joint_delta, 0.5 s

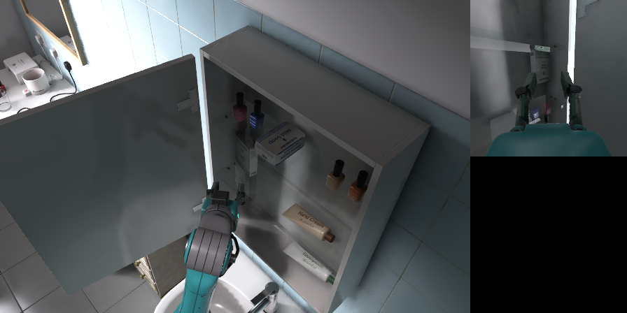R joints 24 75 94 60 -108 -12, 977 -91 1464, 70 59 -40, -65 76 -2, 46. Camera 607 -542 2203, 45 51 -73, 74 -67 -1

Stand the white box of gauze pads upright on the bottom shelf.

R471568261508499326500
